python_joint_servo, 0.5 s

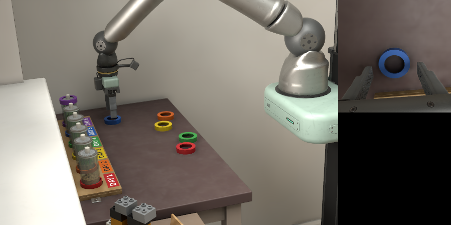R joints 16 51 -12 84 13 47 -32, 592 -242 41, 0 0 -100, 0 100 0, 69. Torso joints 480. Camera 842 1422 659, -24 -90 -36, -96 28 -5
arm.servo_j([0.279, 0.883, -0.209, 1.459, 0.224, 0.820, -0.566])
arm.gripper.move(0.069)
torso.move(0.480)

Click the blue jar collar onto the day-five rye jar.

arm.servo_j([0.285, 0.927, -0.199, 1.456, 0.230, 0.779, -0.569])
